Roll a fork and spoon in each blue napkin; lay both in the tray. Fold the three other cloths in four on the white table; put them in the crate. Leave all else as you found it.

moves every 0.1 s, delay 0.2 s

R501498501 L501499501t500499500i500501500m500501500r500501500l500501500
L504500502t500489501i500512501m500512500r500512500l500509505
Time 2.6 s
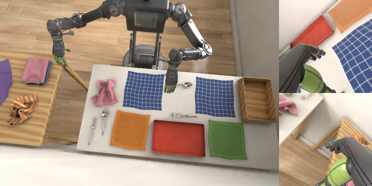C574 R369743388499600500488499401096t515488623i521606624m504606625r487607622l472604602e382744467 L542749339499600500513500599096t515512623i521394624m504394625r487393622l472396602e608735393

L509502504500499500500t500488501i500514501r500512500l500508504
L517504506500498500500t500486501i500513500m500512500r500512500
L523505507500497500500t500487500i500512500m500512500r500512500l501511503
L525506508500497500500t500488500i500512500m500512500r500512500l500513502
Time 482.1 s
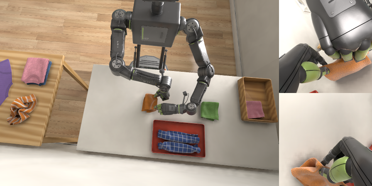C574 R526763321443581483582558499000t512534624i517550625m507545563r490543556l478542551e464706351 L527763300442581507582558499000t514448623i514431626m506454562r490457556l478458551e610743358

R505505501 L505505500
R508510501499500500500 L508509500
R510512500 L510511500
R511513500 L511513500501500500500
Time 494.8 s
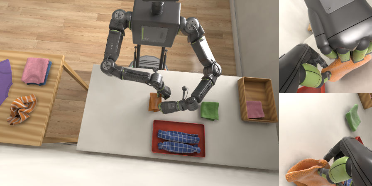C574 R532756319475593473597526500001t515532625i517553625m506545563r490543556l478542551e450713353 L532756299474596500596526500000t515458623i515439625m507455563r490457556l478459551e614730353

R496487501500501501500 L495486501
R498491501 L497491502500501500500t502483493
hold
hold
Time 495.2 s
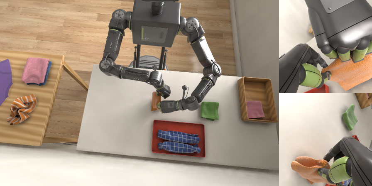C574 R530751319474593473596526499001t515532625i517553625m506545563r490543556l478542551e449711353 L530751299473596501596527499000t515458623i515439625m507455563r490457556l478459551e613729352

hold
hold
R499499502
hold
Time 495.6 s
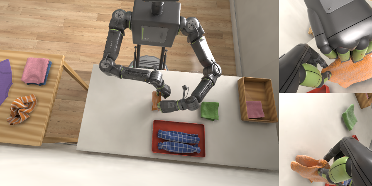C574 R530750319474593473596527499001t515532625i517553625m506545563r490543556l478542551e450710353 L530751299473596501596527498000t515458623i515439625m507455563r490457556l478459551e613728351

hold
hold
hold
hold
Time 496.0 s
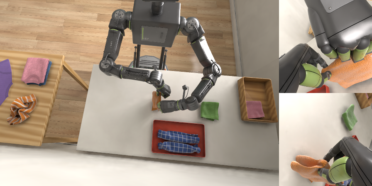C574 R530751319474593473596527499001t515532625i517553625m506545563r490543556l478542551e450710353 L530751300473596501596527498000t515458623i515439625m507455563r490457556l478459551e613728351

hold
hold
hold
hold
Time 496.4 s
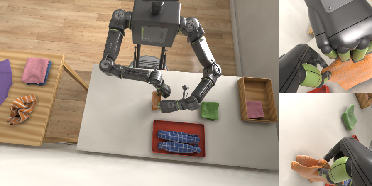C574 R530751319474593473596527499001t515532625i517553625m506545563r490543556l478542551e450710353 L530751300473596501596527498000t515458623i515439625m507455563r490457556l478459551e613728351

hold
hold
hold
hold
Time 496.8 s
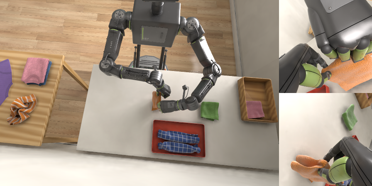C574 R530751319474593473596527499001t515532625i517553625m506545563r490543556l478542551e450710353 L530751300473596501596527498000t515458623i515439625m507455563r490457556l478459551e613728351

hold
R495495502 L495495501
R491491502499501500500 L491491502499500501500e497495496
R486487503499501501500 L485486503
R483484504 L482484504500501502500
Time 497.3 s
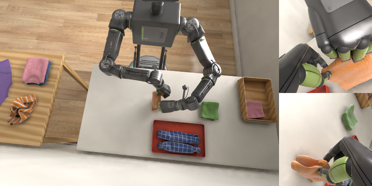C574 R530750319474593473596527499001t515532625i517553625m506545563r490543556l478542551e449710353 L530750300473596501596527498000t515458623i515439625m507455563r490457556l478459551e613728351

R481483505500501502500e485487503 L480482504500501502500
R480483504 L480483503500501502500
R479485504500501502500 L479485504500500502500
R478486505 L478486504500500502500
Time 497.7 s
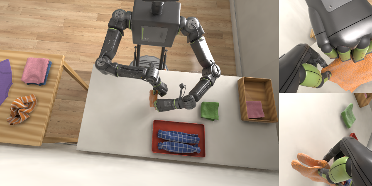C574 R523744321472592473596528498001t515532625i517553625m506545563r490543556l478542551e444706354 L523744301471596501596529497000t515458623i515439625m507455563r490457556l478459551e610726348

R478488505500500502500 L477487504499500502500
R477489504500500502500 L477488504
R477490504 L477489504500500502500
R477490504500500502500 L477490503
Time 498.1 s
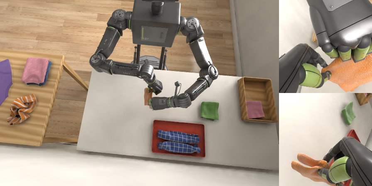C574 R513738323470591473595531497001t515532625i517552625m506545563r490543556l478542551e435702357 L512738302468595501595532497000t515458623i515439625m507455563r490457556l478459551e603724345

R481492504 L481492503
R487494503 L486494503499500501500
R493496502 L493496502
hold
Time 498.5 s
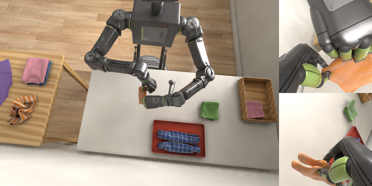C574 R505735324468591473595532497001t515532625i517552625m506545563r490543556l478542551e430701360 L504735304467594501594534497000t515458623i515439625m507455563r490457556l478459551e598723343

hold
hold
hold
hold
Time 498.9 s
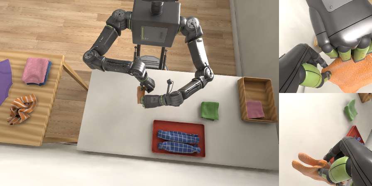C574 R503734324468591473595532497001t515532625i517552625m506545563r490543556l478542551e429701361 L502734304466594501594534497000t515458623i515439625m507455563r490457556l478459551e597723343

hold
B500502500
B498507500
B497513500
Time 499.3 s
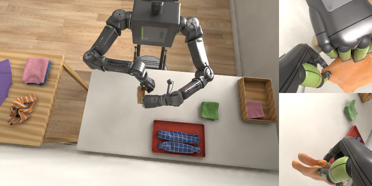C574 R503734324468591473595532497001t515532625i517552625m506545563r490543556l478542551e429701361 L502734304466594501594534497000t515458623i515439625m507455563r490457556l478459551e597723343

R503499502 B495519500
B494524500
B492530500
B491536500
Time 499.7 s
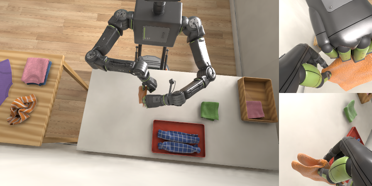C574 R509734325468591473595532497001t515532625i517552625m506545563r490543556l478542551e437701361 L508734305466594501594534497000t515458623i515439625m507455563r490457556l478459551e605723344

B489541500
B488545500
B487549500
B487553500
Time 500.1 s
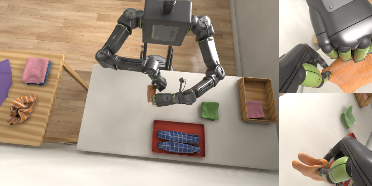C574 R523734326468591473595532497001t515532625i517552625m506545563r490543556l478542551e449701363 L522734306466594501594534497000t515458623i515439625m507455563r490457556l478459551e618723345

B486557500
B484561500
B483564500
B483566500
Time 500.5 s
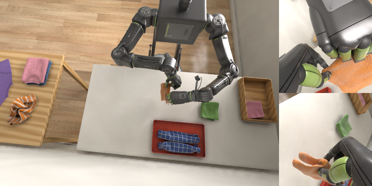C574 R546734329468591473595532497001t515532625i517552625m506545563r490543556l478542551e472701366 L545734309466594501594534497000t515458623i515439625m507455563r490457556l478459551e641723348

B483568500
B483568500
B483569499
B482570499
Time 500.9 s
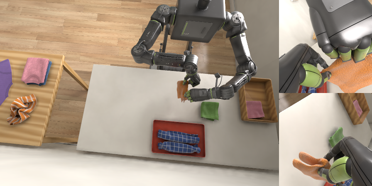C574 R575734333468591473595532497001t515532625i517552625m506545563r490543556l478542551e501701369 L575734313466594501594534497000t515458623i515439625m507455563r490457556l478459551e670723351

B482570500
B482568500
B483567500
B484564500
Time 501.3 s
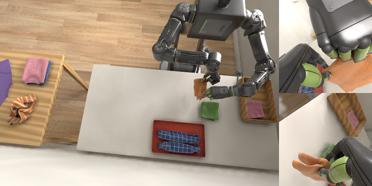C574 R606734336468591473595532497001t515532625i517552625m506545563r490543556l478542551e531701373 L605734316466594501594534496000t515458623i515439625m507455563r490457556l478459551e700723355

B484562500
B484559500
B485556500
B487552500
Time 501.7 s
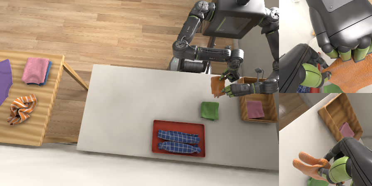C574 R635734340468591473594533497001t515532625i517552625m506545563r490543556l478542551e560701376 L634734319466594501594534497000t515458623i515439625m507455563r490457556l478459551e729723358

B488548500
B489544500
B490539500
B492533500
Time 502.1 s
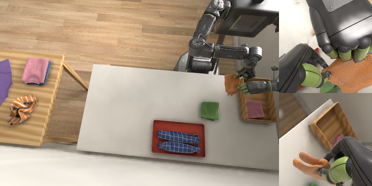C574 R661734343468591473594533497001t515532625i517552625m506545563r490543556l478542551e588701380 L660734323465594501594535497000t515458623i515439625m507455563r490457556l478459551e757723362

B493527500
B494522500
B496516500
B498510500
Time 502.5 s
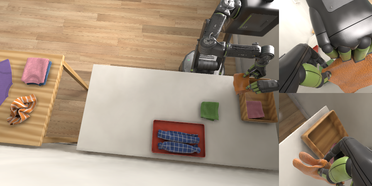C574 R674734344468591473594533497001t515532625i517552625m506545563r490543556l478542551e599701381 L673734324465594501594535496000t515458623i515439625m507455563r490457556l478459551e767723363

B499505500
hold
hold
hold
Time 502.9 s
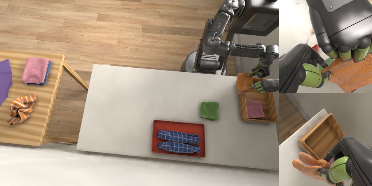C574 R679734345468591473594533497001t515532625i517552625m506545563r490543556l478542551e604701382 L678734325465594501594535497000t515458623i515439625m507455563r490457556l478459551e772723363

hold
hold
hold
hold
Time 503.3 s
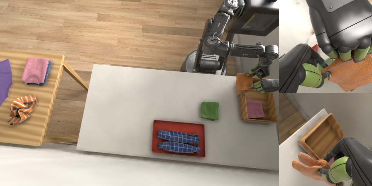C574 R678734345468591473595532497001t515532625i517552625m506545563r490543556l478542551e604701381 L677734325466594501594534496000t515458623i515439625m507455563r490457556l478459551e773723363

hold
hold
hold
R500500501 L500499501
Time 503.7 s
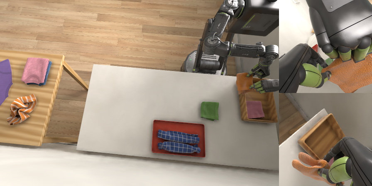C574 R678734345468591473595532497001t515532625i517552625m506545563r490543556l478542551e604701381 L677734325466594501594534496000t515458623i516439625m507455563r490457556l478459551e773723363

R501503500500500501500 L501503501500500501500
R503508499 L503508500
R505514499500500502500 L505514499500500502500
R507518498500500503500 L507518498500500502500
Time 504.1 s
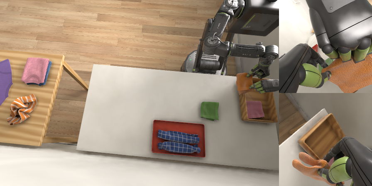C574 R678735345467591473594533497001t515532625i517552625m506545563r490543556l478542551e604701381 L678735325465594501594535496000t515458623i516439625m507455563r490457556l478459551e773724364

R511518498 L511518498500500502500
R514516498500500502500 L514516499
R516514499 L516514499500500501500
R517511499 L517512499
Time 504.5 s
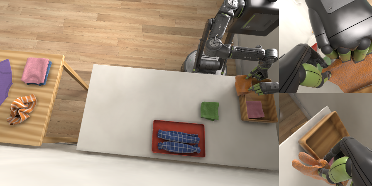C574 R681742343465590474593536497002t515532625i517552625m506545563r490543556l478542551e608704380 L681742323463593501593537497000t515457623i516439625m507455563r490457556l478459551e775729366

R518510499 L518511500
R518510499 L518510500
R518511500500500499500 L518510500500500499500
R518511499500500498500 L518510499500500498500
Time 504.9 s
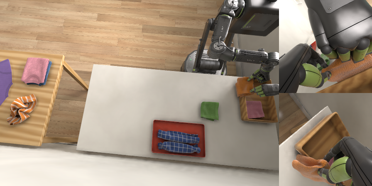C574 R690748342463589474593537497002t515532625i517552625m506545563r490543556l478542551e616707376 L689748322462592501592538497000t515457623i516439625m507455563r490457556l478459551e781733370

R518510500500499498500 L518510499500500498500
R517510499499500498500 L518510499500500498500
R517511500499500498500 L518511500500500497500
R516511500500500498500 L516511500
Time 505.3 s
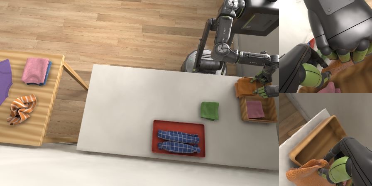C574 R698753341466590474594535497001t515532625i517552625m506545563r490543556l478542551e622711375 L697753321464593501593536497000t515458623i516439625m507455563r490457556l478459551e785734373

R513508500500500498500 L513509500500500498500
R509506500500500498500 L509506500
R504502501 L505502500
R501500501 Le501496498
